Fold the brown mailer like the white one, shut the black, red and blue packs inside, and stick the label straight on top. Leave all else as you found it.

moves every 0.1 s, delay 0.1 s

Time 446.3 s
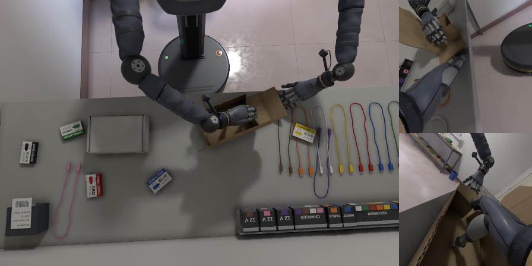C581 R546737310528595511588470535096t515488623i521606624m504606626r488607622l473605602e450669330 L607746335500600500593500536029t556396574i526357597m504347602r482355598l460377585e631670414

L467499485499500501500
L470493487498500504500
Ri500499501 L473487489497500507500m500497496
Rl498498501 L474485488497500508500m500496496
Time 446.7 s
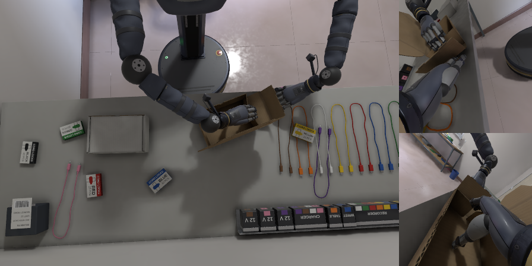C581 R546738310528596510589471535096t515489623i521607624m504606626r488607622l472605602e450668330 L595744331497600498593504537028t556396574i526357597m504349605r482355598l460377585e630672411

Rt500499500 L476486489498500507500m500496496
L484491492m500497496
Rt500498499 L496498497m500496494
Ri499500500l499500500 L514506504501500498500m499495493
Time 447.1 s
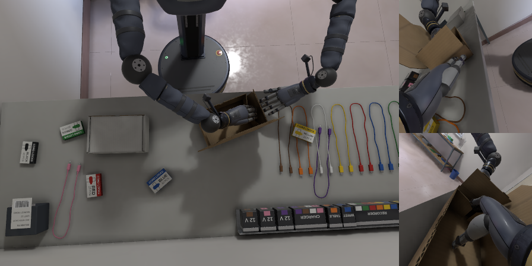C581 R546738310527596510589471535096t515489624i521605624m504606626r488607622l471604602e450668330 L587739328490599496592511536027t556396574i526357597m505350607r482355598l460377585e629673409

R500505500t500504501i499497501m500496500r500495500l500500501 L530512510502500495500m499494491
R506488503t500513501m500488500r500488500l501500500 L536509513m499494492
R510470504t500514501i501500500 L535503513500500501500m500495492
R500462500498501502500i501502499m500489499r500489500 L534496513498500505500m500500499
